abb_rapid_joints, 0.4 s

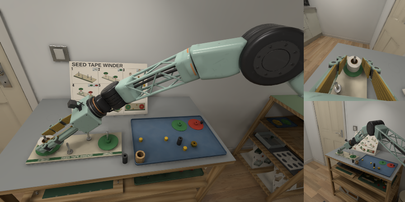R joints 29 70 56 82 29 76, 1210 -467 62, 82 10 -56, 12 -99 0, 66. Torso joints 143. Base. Camera 908 -19 560, -20 -80 -56, -98 17 10
MoveAbsJ [29.0,69.9,56.1,82.4,29.2,76.3], vmax, fine, tool0;
g_MoveTo 66.1;
Set_torso [142.8];
Set_base [0.0,0.0,0.0];

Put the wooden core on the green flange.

MoveAbsJ [29.5,67.0,60.3,84.5,29.4,73.5], vmax, fine, tool0;
Set_base [0.1,0.1,0.0];
